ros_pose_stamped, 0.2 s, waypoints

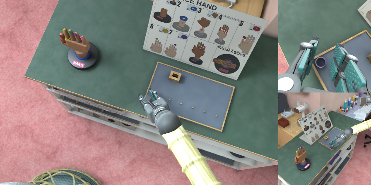R 694 -138 50, 37 57 -74, 85 -53 2, 34. Camera 387 -281 1343, 23 14 -96, 51 -86 0
pose: {position: {x: 0.6945, y: -0.1380, z: 0.0499}, orientation: {x: -0.813, y: -0.455, z: -0.322, w: 0.167}}
gripper: {position: 0.0338}

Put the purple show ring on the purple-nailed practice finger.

pose: {position: {x: 0.6942, y: -0.1375, z: 0.0419}, orientation: {x: -0.813, y: -0.455, z: -0.322, w: 0.167}}
